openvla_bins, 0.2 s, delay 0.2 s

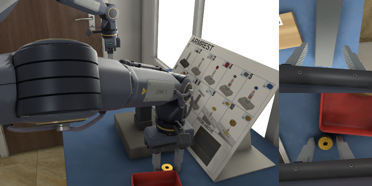R 71 193 668, -1 91 42, -95 12 -28, 46. L -128 -131 1169, 0 91 42, -13 -41 90, 76. Base. Camera 467, 0 -91 -42

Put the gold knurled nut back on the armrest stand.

128 128 128 128 128 127 1 128 128 128 128 128 128 175 128 128 128
